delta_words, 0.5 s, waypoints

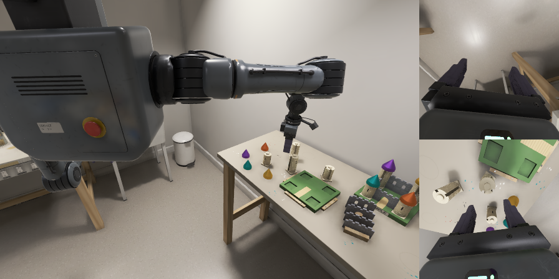R 355 514 790, 0 100 0, -45 0 -89, 62. L -618 639 892, 0 100 0, -100 0 5, 94. Base. Camera 1515, -2 51 86, 100 3 0

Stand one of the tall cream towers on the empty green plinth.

R right 33 down 18 near 19 cw 1 L right 0 B500500500
